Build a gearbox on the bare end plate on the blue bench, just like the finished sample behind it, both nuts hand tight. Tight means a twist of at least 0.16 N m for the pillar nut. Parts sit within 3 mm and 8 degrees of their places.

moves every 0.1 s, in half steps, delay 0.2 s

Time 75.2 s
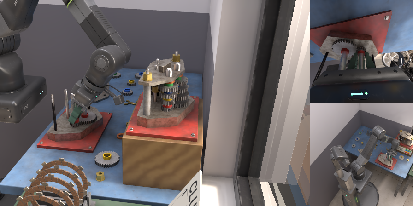C526 R439629480452587513475500403023e426505512

hold
R498504502
R498508502
hold
hold
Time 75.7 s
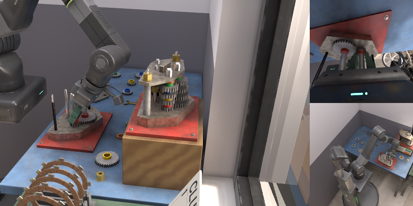C526 R438629480452587513475501403023e426505512

R498500502
hold
R498500502498500500510
hold
hold
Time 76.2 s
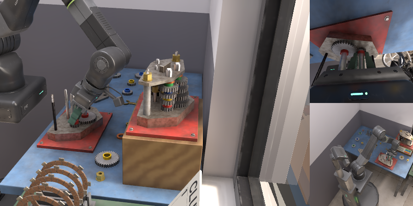C526 R438630480451586513475500403023e427506512

hold
hold
hold
hold
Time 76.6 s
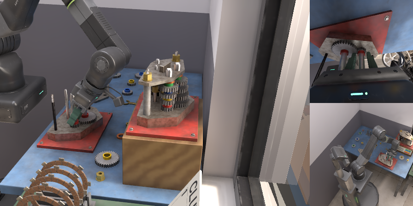C526 R438630480451586513474500403033e427506512

hold
R498484502
R498464502
R498432502
R498406502
R498390502
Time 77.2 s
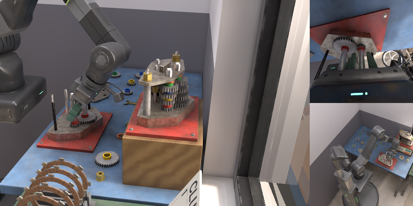C526 R438625480451586513474500403033e425504513

R500392500
R506418494500502496500
R515454483499506490510
R534498464493512478500
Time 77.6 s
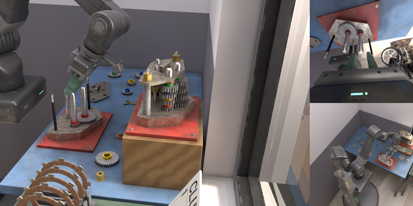C526 R439603480452587512474500403033e414494519

R553536445488518465500
R564566432485520457500
R569582426481522455500
R569590426479522455500
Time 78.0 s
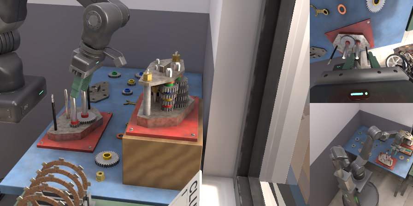C526 R447605470471595511465500406043e411493517

R567592428479522457500
R560588434478520461500
R552578441480518467500
R534558460483512475500
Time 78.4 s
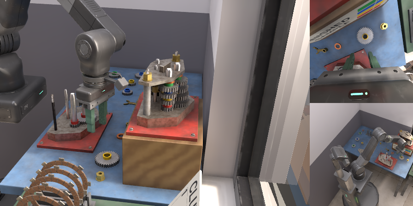C526 R462624455502600499450500413043e416500507

R519538477489508485500
R506518492
hold
R498500502500500498500
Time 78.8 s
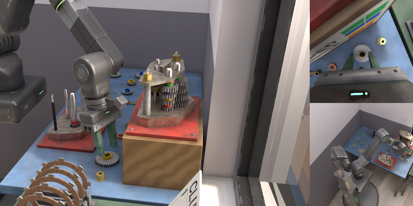C526 R469636447516598489443500418043e422507501

hold
hold
hold
R500506500
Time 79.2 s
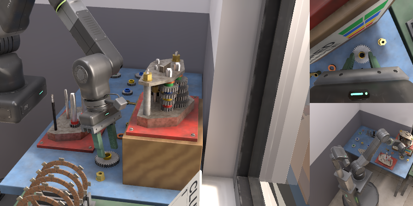C526 R469636447517598489443500418043e422508501

R500512498
R498514500
R498510502
R498506502
R500504502
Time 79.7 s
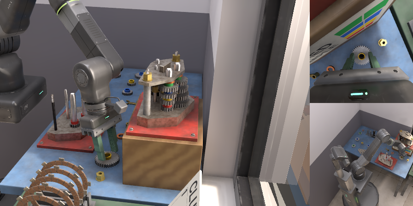C526 R469638446517598489443500418043e423509500

hold
hold
R498498502498500500460
R498498502498500500460
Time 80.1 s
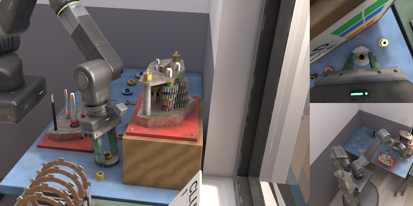C526 R469640446517598489443500418043e424510499

R498498502500500500460
hold
hold
R498498502500500500476
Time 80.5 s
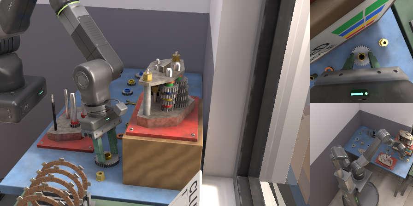C526 R469640446517598488443500418043e424510500

hold
hold
hold
hold
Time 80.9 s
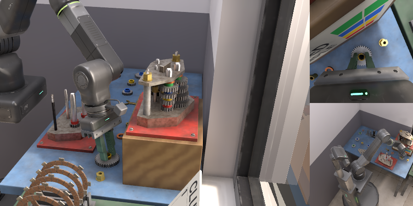C526 R469640446517598488443500418023e424510500

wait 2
R498482504
R496462506498502500500
R489430519498510500500
R480406537500520500500
R468396558500530500500
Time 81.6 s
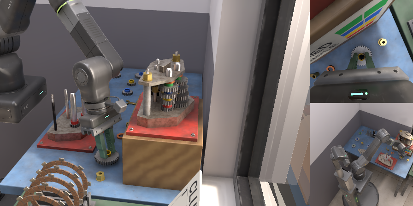C526 R469636446517598488443500418023e422508501

R461400574500538500500
R455406585500544500500
R450414591502546500500
R448424599502550500500
